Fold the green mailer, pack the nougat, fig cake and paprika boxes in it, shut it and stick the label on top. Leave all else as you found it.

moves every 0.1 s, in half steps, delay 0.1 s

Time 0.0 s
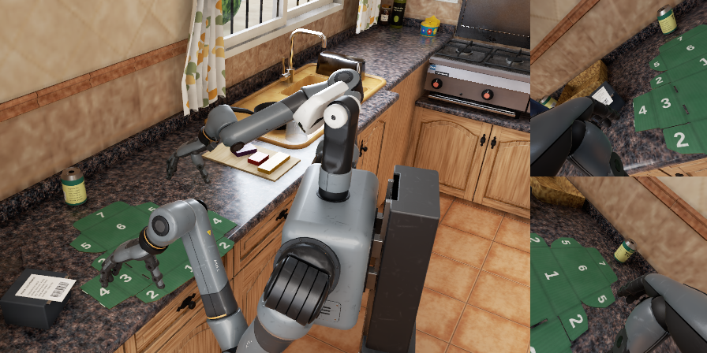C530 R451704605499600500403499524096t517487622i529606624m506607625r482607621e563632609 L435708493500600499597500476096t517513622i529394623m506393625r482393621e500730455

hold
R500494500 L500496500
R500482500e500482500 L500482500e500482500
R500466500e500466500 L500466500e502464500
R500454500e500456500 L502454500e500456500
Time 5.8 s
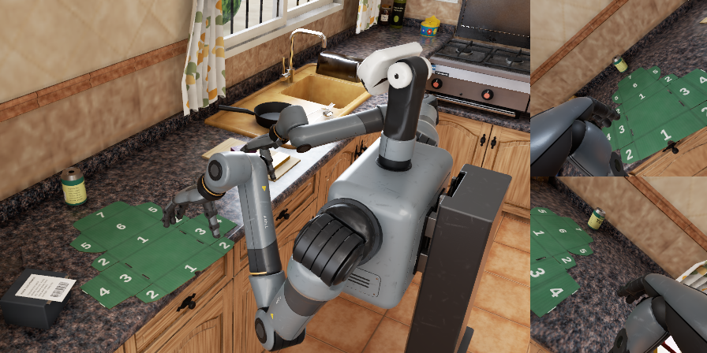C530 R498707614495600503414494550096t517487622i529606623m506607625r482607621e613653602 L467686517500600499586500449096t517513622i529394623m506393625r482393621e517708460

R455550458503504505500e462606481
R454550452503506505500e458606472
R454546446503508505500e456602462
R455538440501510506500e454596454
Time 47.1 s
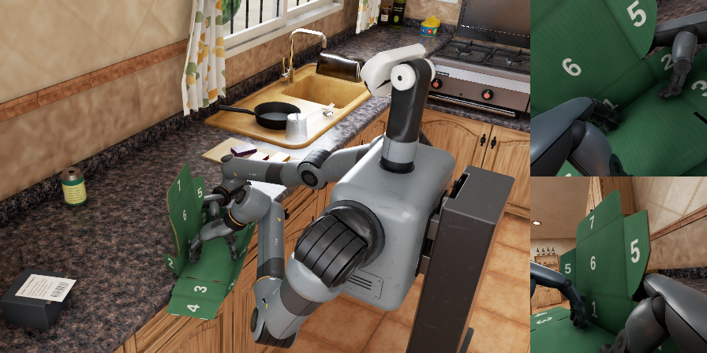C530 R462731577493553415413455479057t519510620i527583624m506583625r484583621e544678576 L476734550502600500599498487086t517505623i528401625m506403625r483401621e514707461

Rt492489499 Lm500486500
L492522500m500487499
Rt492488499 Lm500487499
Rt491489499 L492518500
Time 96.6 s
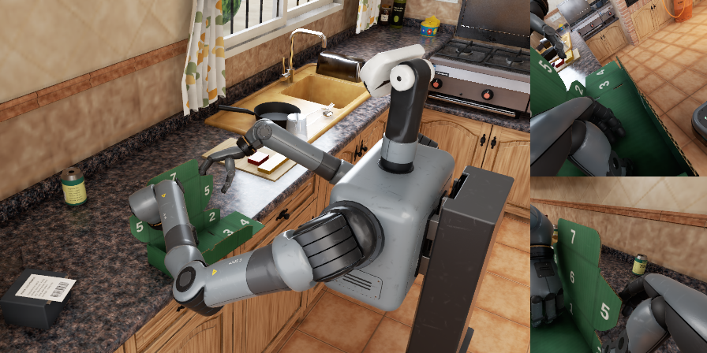C530 R472708598475587457404485524046t517515623i526578625m506578625r485578621e586696581 L454734546503598483445488417031t517477624i526430625m506430624r485429621e476682459

R507558513498534498500t500504500i500498500m500499500r500498500 Lm500474505
R504558511496532499500t500501500i500499500m500499500e522532455
R499558506496530499500t500502500m500499500r500496500
R496556501498528498500t501511498i500494499m500496499r501494500
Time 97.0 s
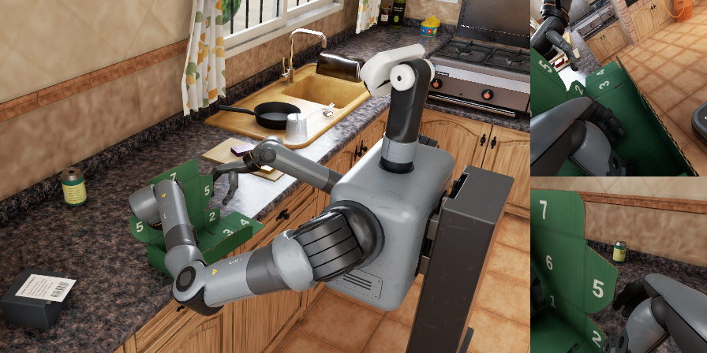C530 R473719599466586462413486546042t517518624i526576625m506576625r485576621e591702572 L454734546503598483445488417031t517477624i526430625m506430624r485429621e476682459

R493552493500522500500t500503500i500496500m500496500r500496500
R488548490500518500500t500503500i500496500m500495500r500497500
R489534494500512498500t500502500m500499500 Lr500499501
Rt501515497i499492499m500496499
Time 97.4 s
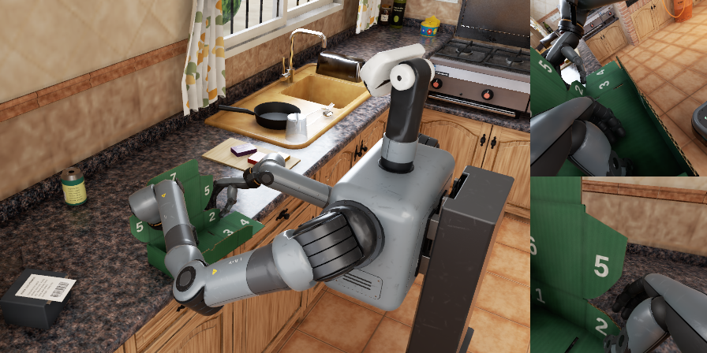C530 R472728597461586466420486558032t517523623i526572624m506572624r485571621e591707564 L454734546503598483445488417031t517477624i526430625m506430624r485429621e476682459

Rt500499500i500501500m500499500
Rt500506499i500496499m500496499 Lm500475505
Rt499492502i500503501m500501501
R496504503500500500500
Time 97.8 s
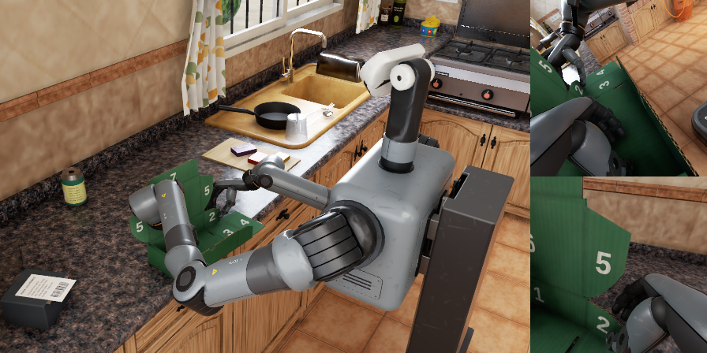C530 R472728597461586467420486558024t517528622i526569624m506569624r485571621e591707564 L454734546503598483445488417031t517477624i526430625m506430624r485430621e476682459

R502506502502502502500
R521508494507504503500
R533510483509508502500
R535510471511510504500
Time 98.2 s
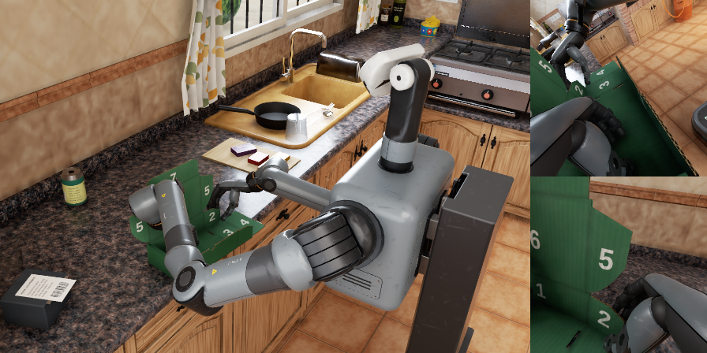C530 R476729595458586472422482560032t516523624i526571625m506571625r485571621e596709560 L454734546503599483445488417031t517477624i526430625m506430624r485430621e476682459

R527510462513510502500
R516510458516510497500 Lm500475505r500498500
R507510462515510493500
R500508480i500497499 L500528498
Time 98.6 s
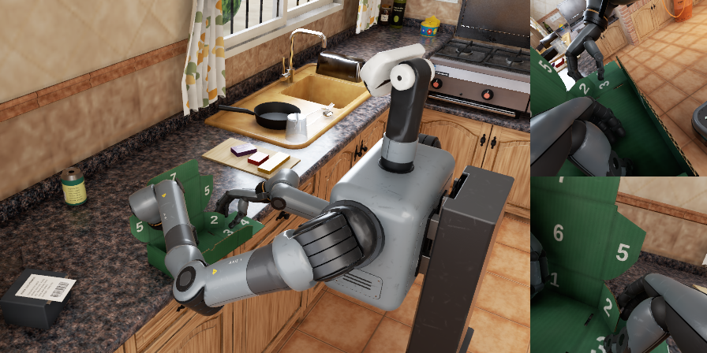C530 R481730586457589485427476564032t516523624i526573625m506571625r485571621e601712547 L454734546503598483445488417031t517477624i526430625m506430624r485429621e476682459

hold
R495506505 Lm500476505
Ri500498500
Ri500498500 Lr500499501
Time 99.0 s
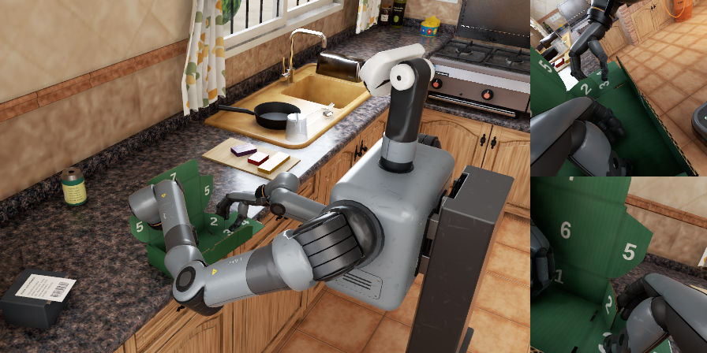C530 R481730585458589486427476564032t516522624i526571625m506571625r485571621e601712546 L454734546503598483445488417031t517477624i526430625m506429624r485429621e476682459

R494504501502500498500
R488508482509506494500e496504491 Lm500477505
R481512455518512488500e491504485
R466510444524516485500e474504493
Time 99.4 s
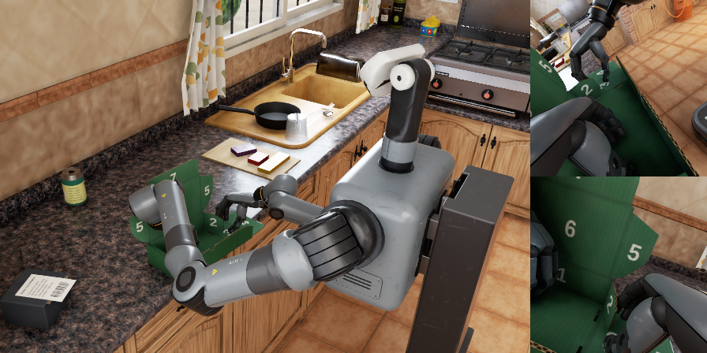C530 R480731581461592494429474566032t516522624i526570625m506571625r485571621e600713544 L454734546503599483445488417031t517477624i526430625m506430624r485429621e476682458

R451504449526518487500e455502509
R442498465522516489500e444496528
R441494481519512494500e439492531
R450488496516510497500e449492529
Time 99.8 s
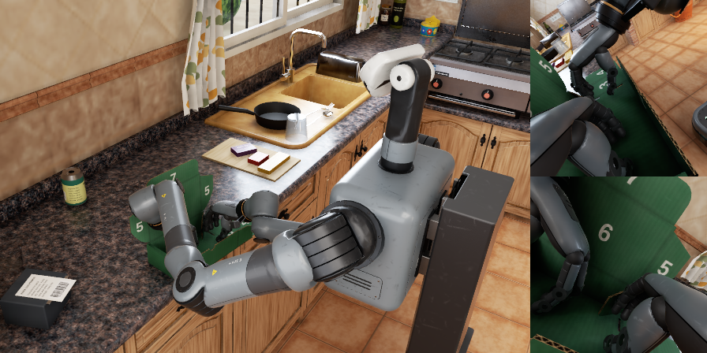C530 R470730573468594515435467569031t516522624i525569624m506571625r485571621e589712548 L454734546503599483445488417031t517477624i526430625m506430624r485429621e476682458

R464480503512506498500i500501500e461490530
R492454500506504499500i500502500e482492524 Lm500477506
R521426494i500503500m500502500r500501500e502498512 L500528500
R545436493497496495500t500498500i500504500m500504500r500503500 Lm500478506
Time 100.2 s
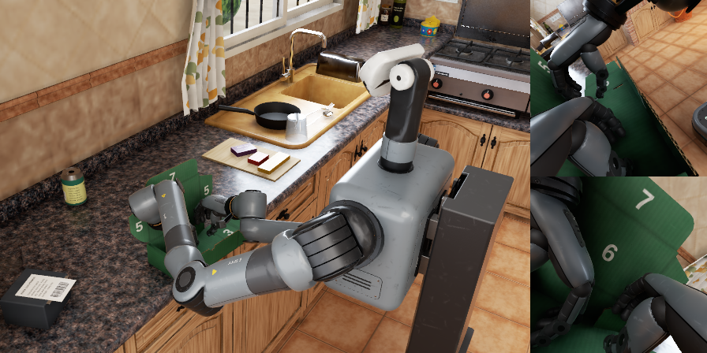C530 R469719571469593521438464569032t516522624i526570624m506571625r485571621e584711553 L454734546503599483445488417031t517477624i526430625m506430624r485429621e476682459

R561464498496492491500t500499500i500502501m500501500r500501500
R566490503496492489500t500495500i500505500m500505500r500505500
R566502505495492487500t500499500i500501500m500501500r500501500 Lm500477505
R564508505495492487500t500494500i501506500m500506500r499506500
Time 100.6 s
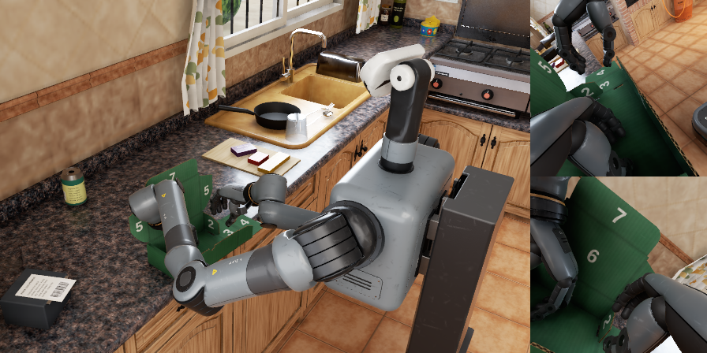C530 R483714570475595517431470566039t516519624i526575625m506575625r485575621e595711553 L454734546503599483445488417030t517477624i526430625m506430624r485430621e476682459

R562508506497492486500t500499500i500501500m500500499r500500499 L500528498r500498500
R562508502497494486500t500494500i501505500m500505500r499505500
R563510498496496489500t500499500i500500499m500501500r500501500e557490501
R562514492494496491500t501494500i501505500m500506501r499506500 Lr500498500
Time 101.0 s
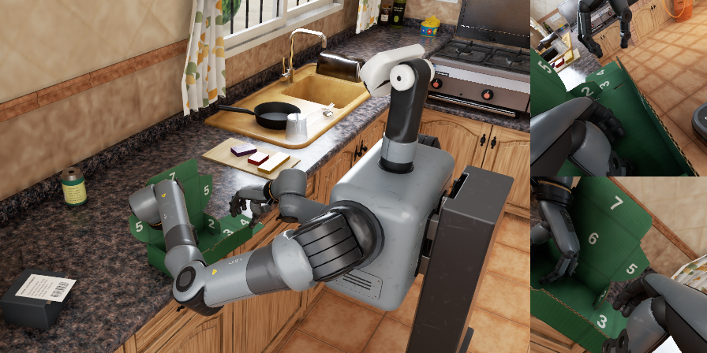C530 R500716569483598514426478563046t516515624i526578624m506578625r485578621e607710553 L454734546504598483445488417030t517477624i526430625m506430624r485429621e476682459

R560518486495498493500t501499500i500501500m500501500r500501500
R551524482497500495500t500494500i501506501m500506500r499506500 Lm500476505
R542534483497500496500t500499500i500501500m500501500r500501500
R519552492t500494500i501506500m500506500r499506500
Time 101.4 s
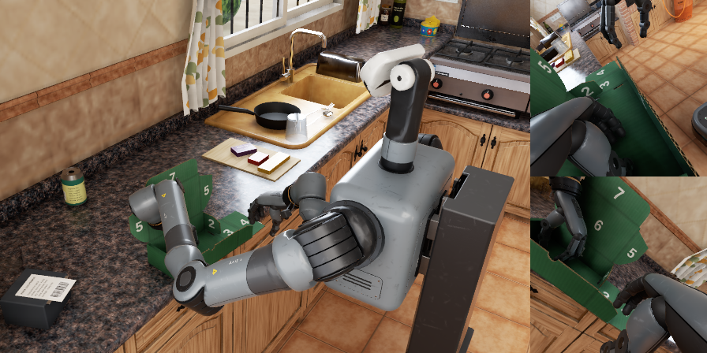C530 R512721565486598511425482563054t517511624i527582625m506583625r484583621e621707549 L454734546503598483445488417030t517477624i526430625m506430624r485428621e476682459

R498566500t500498500i500501500m500501500r500501500 L500528498
R482554512497498496500t500493500i501507500m500506500r499506500 Lr500500501
R476532525495498495500t500498500i500501500m500501500r500501500
R468512535492498489500t500493500i501506500m500507500r499507500 Lm500476505
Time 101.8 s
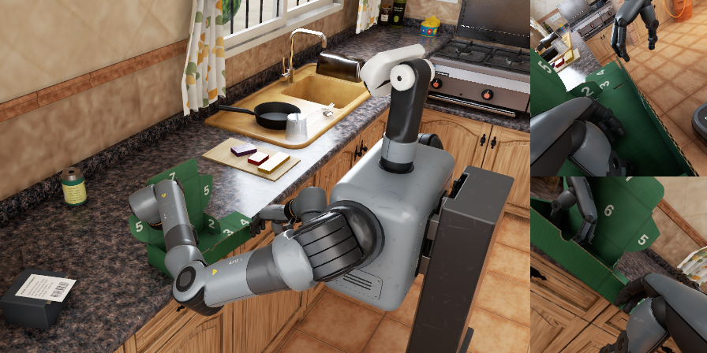C530 R509731567489599509423486563064t517507624i527587625m506587625r484587621e622707549 L454734546503599483445488417030t517477624i526430625m506430624r485428621e476682459

R460500537489494484500t500498500i500502500m500503500r500502500e435512542
R447492531484492479500t500492500i501508500m500510500r499508500e414510548
R438490519481492475500t500497500i500504500m500504500r500503500e398508541
R437490500481492475500t500492499i501511499m500507499r499507500e394506530 Lm500475505
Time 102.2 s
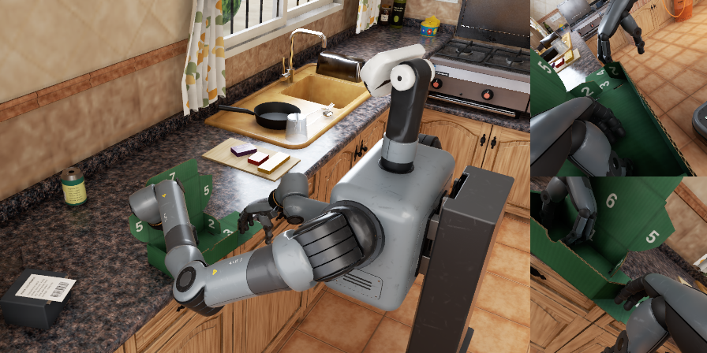C530 R500729572502600498420503560076t517500624i528592625m506594625r483593621e604709557 L454734546503599483445488417030t517477624i526430625m506430624r485428621e476682459

R442492483483492475500t500496500m500503500r500503500 Lr500501500
R453494469485490478500t500492499i501513498m500508500r499508500
R463496460488490482500t500498500i501507499m500502500r500502500
R481502455494492489500t500494499i501506499m500506500r499506500
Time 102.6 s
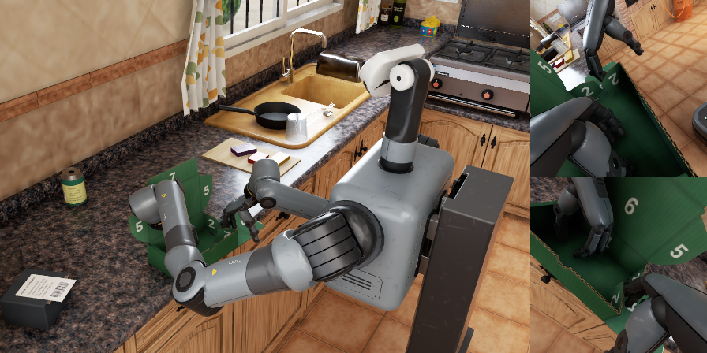C530 R491727564519598488418522553092t516494623i529604624m506600625r483600621e586709559 L454734546503599483445488417030t517477624i526430625m506430624r485429621e476682458

R496508452497492496500t500498500m500501500r500502500
R507504462500494500500t501494498i501506497m500507500r499507500
R508490478500496502500
R496458503
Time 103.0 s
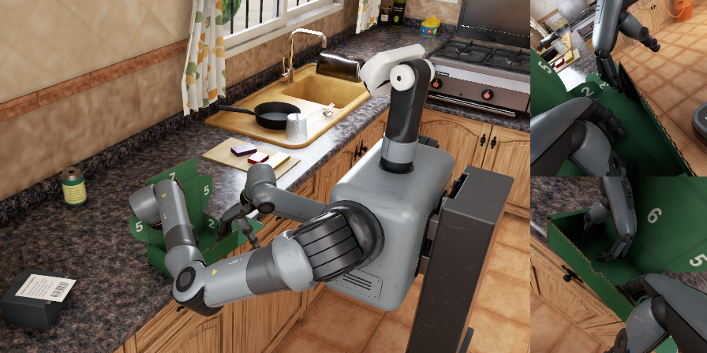C530 R492726556520597489416523549096t517489622i529610622m506606625r482606621e585710557 L454734546503599483445488417030t517477624i526430625m506430624r485429621e476682459

R487426527498500502500i500499501 Lr500501500
R509434547492506510500i500496502
R547466560485514517500i499495503 Lm500474505
R573496567482520522500 L500526500491500496500
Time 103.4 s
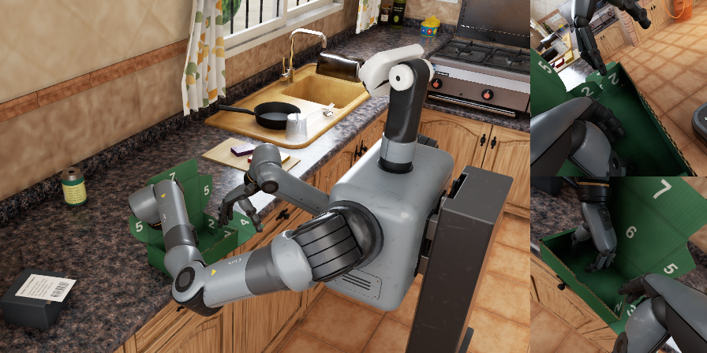C530 R496713563512598483417519552096t517488621i529608623m506607625r482607621e587710558 L454734546504599483445488417031t517477624i526430625m506430624r485429621e476682459

R579512568480522524500 L500526500489500494500
R573526569478522521500 L500526500488500492500
R567538570475522517500 L498524500488500490500r500499500
R564546573474522513500 L498524500488500490500
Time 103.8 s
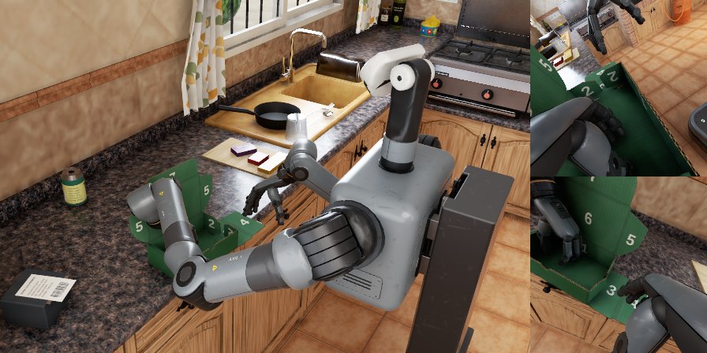C530 R512717577492594466423515562096t517488621i529606623m506607625r482607621e608711547 L454733546508598479444487418031t517477624i526430625m506430624r485430621e476680462

R562550575474522513500 L500524500488500490500
R551564563476522513500 L500524500488500492500
R535582544478520513500 L502526500m500475504r500499501
R512598520484514509500e532492475
